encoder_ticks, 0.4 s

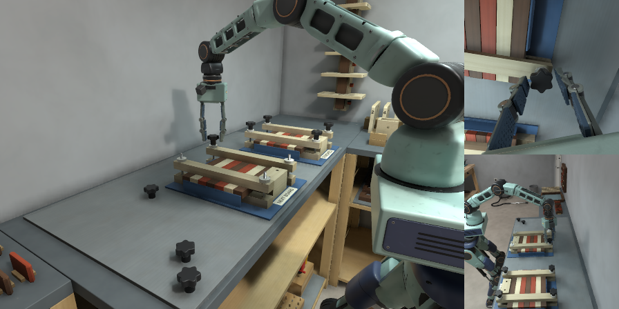R joints 30 56 5 56 -5 68 -131, 613 -300 135, 0 0 -100, 96 27 0, 50. Torso joints 365. Base. Camera 147 590 401, 38 -87 -32, -92 -40 0
2387,2685,2109,2684,1996,2824,557,50,365,0,0,2048

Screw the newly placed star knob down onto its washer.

2431,2693,2208,2681,1906,2834,112,50,365,0,0,2048
